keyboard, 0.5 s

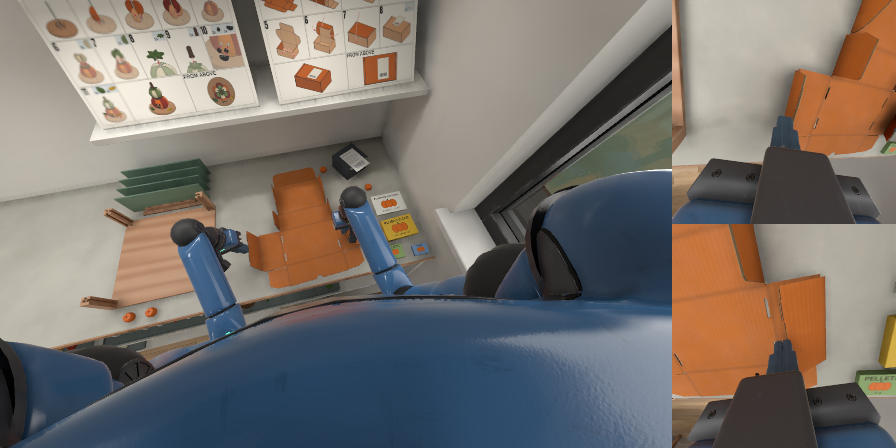R 29 767 362, -9 100 4, 95 7 30, 0. L -320 736 272, 26 95 16, 91 -29 29, 0. Base. Camera 830, 0 89 45, 100 0 0

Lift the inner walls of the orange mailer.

R> d30 f31 s40 i1 l3 z5 L> d4 f57 s66 k5 j14
